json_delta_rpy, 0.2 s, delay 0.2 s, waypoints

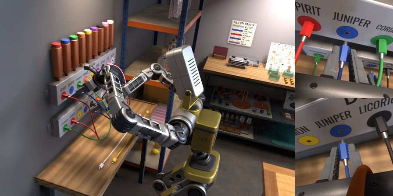R 577 72 194, 76 13 -64, 6 -99 -12, 17. L 567 218 383, 76 5 -64, 7 -100 0, 17. Base. Camera -162 1294 1038, 29 -84 -46, -92 -37 10

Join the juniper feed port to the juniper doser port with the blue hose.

{"right": {"position": {"x": 18.2, "y": 1.5, "z": 0.0}, "rotation": {"roll": 0.0, "pitch": 0.2, "yaw": 0.0}, "grip": 0.00}, "left": {"position": {"x": 19.7, "y": 1.7, "z": -0.4}, "grip": 0.00}, "base": {"forward": 0.3, "left": 0.0, "turn_left": 0.0}}
